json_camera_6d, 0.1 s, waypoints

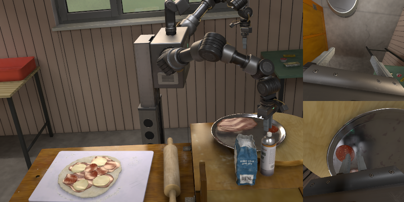R 531 119 1549, 14 87 47, -69 42 -58, 19. L 607 -372 2219, 9 90 43, 20 -44 88, 110. Base. Camera 978, -9 -90 -43
{"right": {"position": [0.531, 0.119, 1.549], "rotation": [0.708, 0.238, -0.665, -0.692, 0.424, -0.584], "gripper": 0.019}, "left": {"position": [0.607, -0.372, 2.219], "rotation": [-0.975, -0.008, 0.220, 0.201, -0.437, 0.877], "gripper": 0.110}, "base": [0.000, 0.000, 0.000]}

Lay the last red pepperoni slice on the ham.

{"right": {"position": [0.535, 0.125, 1.548], "rotation": [0.708, 0.237, -0.665, -0.692, 0.424, -0.585], "gripper": 0.019}, "left": {"position": [0.608, -0.372, 2.219], "rotation": [-0.975, -0.008, 0.220, 0.201, -0.437, 0.877], "gripper": 0.110}, "base": [0.000, 0.000, 0.001]}
